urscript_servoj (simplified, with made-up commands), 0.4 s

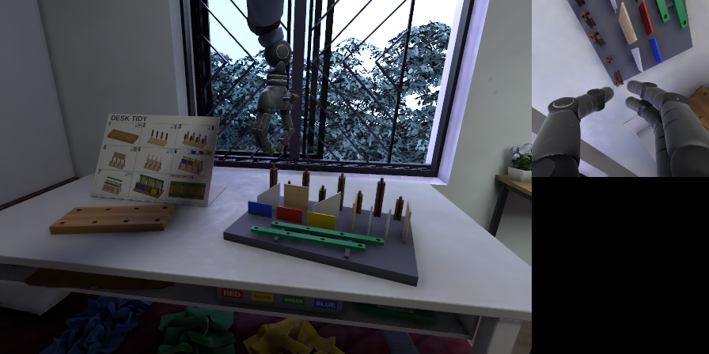R joints 108 29 -130 69 -68 28 -19, 938 -351 189, -7 1 -100, -85 53 6, 20, tips 0 -23 175, 15 20 177, -15 20 177. Torso joints 727. Base. Camera 147 -626 367, 89 34 -31, 36 -93 1
servoj([1.8853, 0.5020, -2.2759, 1.2021, -1.1950, 0.4899, -0.3345])
rq_move(221)
set_thumb([0.000, -0.023, 0.175])
set_index([0.015, 0.020, 0.177])
set_middle([-0.015, 0.020, 0.177])
set_torso([0.727])
set_base([0.000, 0.000, 0.0000])

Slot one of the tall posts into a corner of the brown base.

servoj([1.8557, 0.4996, -2.2750, 1.1879, -1.1706, 0.4719, -0.3418])
rq_move(210)
set_thumb([0.000, -0.026, 0.176])
set_index([0.015, 0.024, 0.178])
set_middle([-0.015, 0.024, 0.178])
set_base([0.000, 0.000, -0.0004])
